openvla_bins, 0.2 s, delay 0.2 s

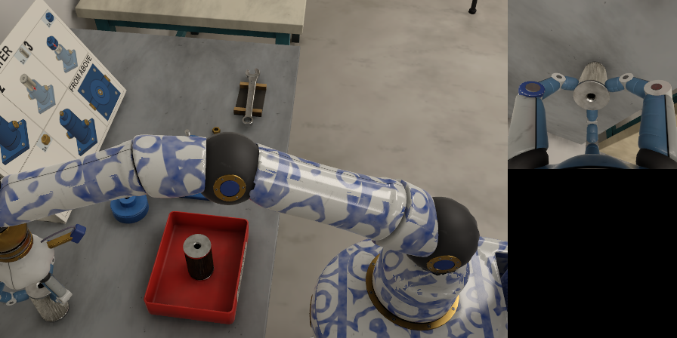R -363 208 857, -3 63 78, 0 78 -63, 43, tips 0 -31 138, 26 13 133, -25 14 133. Base. Camera 861, 0 -65 -76

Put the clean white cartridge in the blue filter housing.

128 125 124 128 128 128 50 128 128 128 128 128 128 128 128 128 128 128 128
